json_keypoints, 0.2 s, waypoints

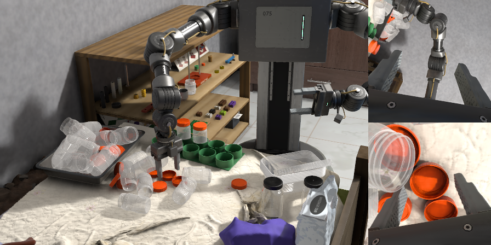R 596 -387 31, 0 0 -100, -76 65 0, 67. L 468 54 268, 26 -97 0, 26 7 96, 76. Base. Camera 1983 2 923, -88 -20 -44, -20 98 -5
{"right": {"points": [596.3, -387.5, 150.9, 629.1, -415.5, 30.7, 562.9, -358.6, 31.1]}, "left": {"points": [437.5, 170.3, 267.6, 480.6, 57.6, 313.8, 455.7, 51.0, 221.4]}, "base": [0.0, 0.0, 0.000]}

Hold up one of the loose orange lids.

{"right": {"points": [596.0, -387.6, 135.7, 629.1, -415.5, 15.5, 562.9, -358.6, 15.8]}, "left": {"points": [437.6, 170.3, 267.9, 480.7, 57.6, 314.1, 455.8, 51.0, 221.7]}}
